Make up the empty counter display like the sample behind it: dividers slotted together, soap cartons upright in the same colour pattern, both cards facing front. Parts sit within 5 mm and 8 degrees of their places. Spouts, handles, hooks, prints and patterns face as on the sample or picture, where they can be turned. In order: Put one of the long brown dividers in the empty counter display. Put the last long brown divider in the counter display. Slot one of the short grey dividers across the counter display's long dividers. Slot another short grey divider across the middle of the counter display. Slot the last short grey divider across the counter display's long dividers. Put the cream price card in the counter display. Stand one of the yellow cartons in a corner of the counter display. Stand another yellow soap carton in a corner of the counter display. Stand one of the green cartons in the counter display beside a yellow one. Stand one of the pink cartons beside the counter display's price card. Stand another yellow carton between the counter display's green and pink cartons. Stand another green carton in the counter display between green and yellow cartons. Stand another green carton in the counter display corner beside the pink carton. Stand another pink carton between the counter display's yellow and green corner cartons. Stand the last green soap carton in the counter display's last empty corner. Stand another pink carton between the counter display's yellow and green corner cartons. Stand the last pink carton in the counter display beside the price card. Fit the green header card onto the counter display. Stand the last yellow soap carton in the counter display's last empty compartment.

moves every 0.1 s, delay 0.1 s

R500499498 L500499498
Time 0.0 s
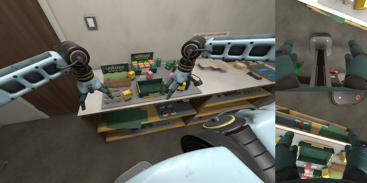C547 R553587333500600500412500452112t519434631i519566631m481566631r481434631e607517281 L454586317500600500588500548112t519566631i519434631m481434631r481566631e407540258 E471547

R500497499 L500497498
R500491499e500493501 L500492498e501493501
R500486499e500487502 L499487499e501487501
R500486498e500486502 L499486499e500486501
Re500491502
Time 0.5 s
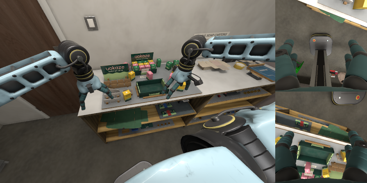C547 R553587333500600500412500452112t519434631i519566631m481566631r481434631e607517281 L454586317500600500588500548112t519566631i519434631m481434631r481566631e407540257 E471547

hold
hold
R499499499
hold
hold
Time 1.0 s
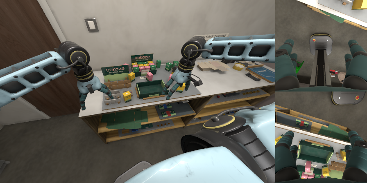C547 R553587333500600500412500452112t519434631i519566631m481566631r481434631e607517281 L454586317500600500588500548112t519566631i519434631m481434631r481566631e407540258 E471547

hold
R500499499500499500500
R501499500500496502500e504507500
R502500502500492504500e508515501
R502501504500485507500e513526502
R500503506500478510500e516537505
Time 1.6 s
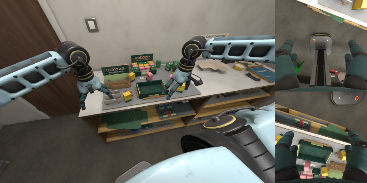C547 R553587334498600500414498449112t519434631i519566631m481566631r481434631e609519281 L454586317500600500588500548112t519566631i519434631m481434631r481566631e407540258 E471547

R495505508500470512500e515545511
R489507509501462513500e511552518
R480508510502454513500e505557527
R471508511504447512500e496556536
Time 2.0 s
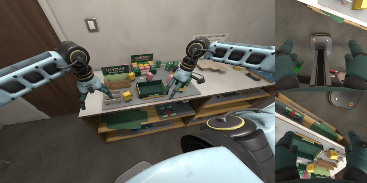C547 R552589337486599497433488426112t519434631i519566631m481566631r481434631e613532284 L454586317500600500588500548112t519566631i519434631m481434631r481566631e407540258 E471547

R461505511506441510500e485550545
R455500511509437507500e475541549
R452495510511435504500e467527551 Le502500501
R453489510513435500500e462513549 Le501501501
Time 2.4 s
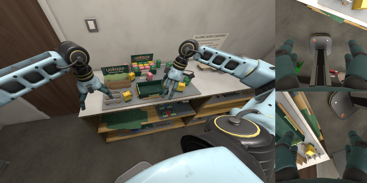C547 R541591340478597490491488401112t519434631i519566631m481566631r481434631e610548296 L454586317500600500588500548112t519566631i519434631m481434631r481566631e407540257 E471547

R457484509514438496500e459498545 Le501502501
R463479509514444493500e460488538
R470478508513452491500e463482531
R477479507512461491500e469481523 L500499498
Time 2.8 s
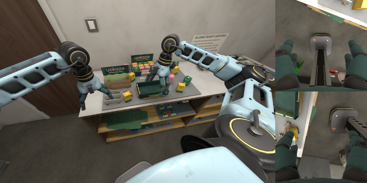C547 R527587344487599490558500418112t519434631i519566631m481566631r481434631e598551311 L454586317500600500588501548112t519566631i519434631m481434631r481566631e407541257 E471547

R484483505509471492500e476483516
R491488503506482494500e485487509
Re491493505
R498497499502497499500
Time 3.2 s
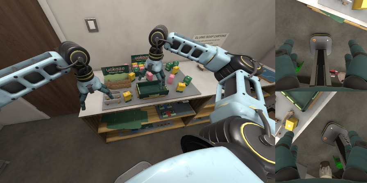C547 R521581346499600498584500446112t519434631i519566631m481566631r481434631e590545317 L454586317500600500588500548112t519566631i519434631m481434631r481566631e407541257 E471547

hold
hold
hold
R500499499
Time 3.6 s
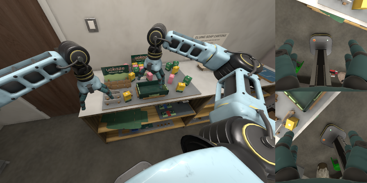C547 R521581347500600500585500448112t519434631i519566631m481566631r481434631e589544317 L454586317500600500588500548112t519566631i519434631m481434631r481566631e407541257 E471547

hold
B503495497
B509487491
B517477484
L503501503 B523468479
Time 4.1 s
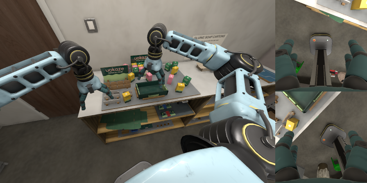C547 R521580347500600500585500448112t519434631i519566631m481566631r481434631e590545319 L454586318500600500588500548112t519566631i519434631m481434631r481566631e408541259 E471547

B529460474
B533453469
R502499499500500500500 B536448465
B538444463
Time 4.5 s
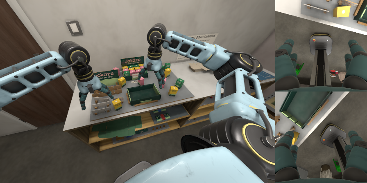C547 R521581347500600500585500448112t519434631i519566631m481566631r481434631e590545318 L454586317500600500588500548112t519566631i519434631m481434631r481566631e408541258 E471547

B539443462
B539443462
B538445463
B536448465
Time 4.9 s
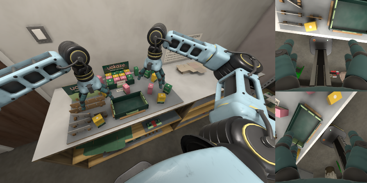C547 R521581347500600500585500448112t519434631i519566631m481566631r481434631e589544317 L454586317500600499588501548112t519566631i519434631m481434631r481566631e407541257 E471547

B532454469
B527461474
B522469479
R498498495 B516477485
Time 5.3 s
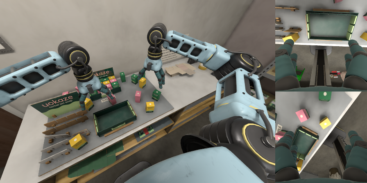C547 R521581346500600500585500448112t519434631i519566631m481566631r481434631e589544316 L454586316499600499588501548112t519566631i519434631m481434631r481566631e406540256 E471547

B509487491
hold
hold
hold
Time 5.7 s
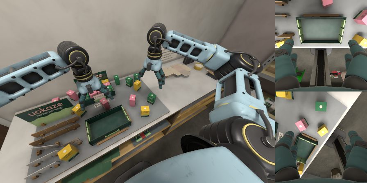C547 R521581346500600500585500448112t519434631i519566631m481566631r481434631e588544316 L454586316500600499588501548112t519566631i519434631m481434631r481566631e406540256 E471547

hold
hold
L501500501 E501500
E517502
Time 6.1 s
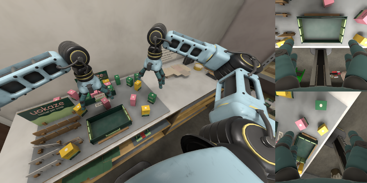C547 R521580347500600500585500448112t519434631i519566631m481566631r481434631e589545318 L454586317500600500588500548112t519566631i519434631m481434631r481566631e407541258 E471547

E545505
E578508
E601511
E605511
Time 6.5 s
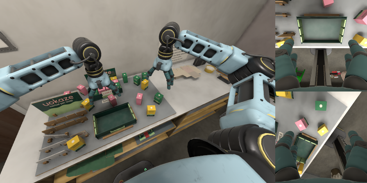C548 R537580343500600500577500436112t519434631i519566631m481566631r481434631e601544305 L467586323500600500594500535112t519566631i519434631m481434631r481566631e412540271 E479547

E587510
hold
hold
hold
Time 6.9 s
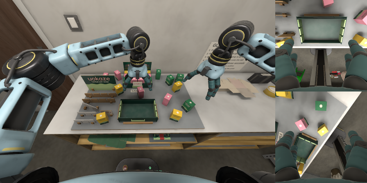C550 R578579322500600500548500412112t519434631i519566631m481566631r481434631e622543263 L505585330499600500600501498112t519566631i519434631m481434631r481566631e434539302 E501550

hold
hold
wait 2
L488494502500504500500t500492500i500508500m500508500r500492500
L475489506500509500500t500488500i500512500m500512500r500488500
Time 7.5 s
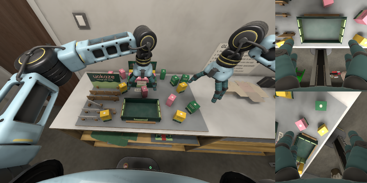C550 R580579320500600500545500411112t519434631i519566631m481566631r481434631e623543259 L508585330500600500600500495112t519566631i519434631m481434631r481566631e437539304 E503550

L457489511500516500500t500488500i500512500m500512500r500488500
L445493514500520500500t500489500i500511500m500511500r500489500
L438497517500523500500t500489500i500511500m500511500r500489500
R498499499 L437499517500524500500t500489500i500511500m500511500r500489500
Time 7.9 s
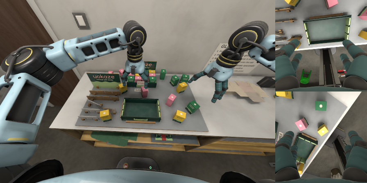C550 R580579320500600500545500411112t519434631i519566631m481566631r481434631e623543259 L497582333500600500598500481089t519552631i519447631m481447631r481553631e428539303 E503550

L438499517500525500500t500489500i500511500m500511500r500489500
L440499516500525500500t500489500i500511500m500511500r500489500
L441499516500525500500t500489500i500511500m500511500r500489500
L442500516500525501500t500488500i500511500m500511500r500489500
